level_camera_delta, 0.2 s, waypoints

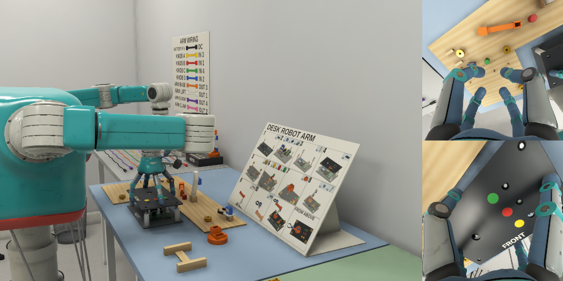R -180 392 1163, 1 100 0, -91 1 -41, 113, tips 0 -64 124, 88 0 116, 0 63 124, -87 0 116. L -179 308 1391, 0 100 1, 65 1 -76, 36, tips 0 25 123, 24 0 123, 0 -24 123, -24 0 123. Base. Camera 450, 0 19 98, 100 1 0

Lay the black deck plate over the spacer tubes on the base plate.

R500505500500500500485t500530500i495500503m500457497r505500503 L500500500500500500499t500500500i500500500m500500500r500500500 B500500500
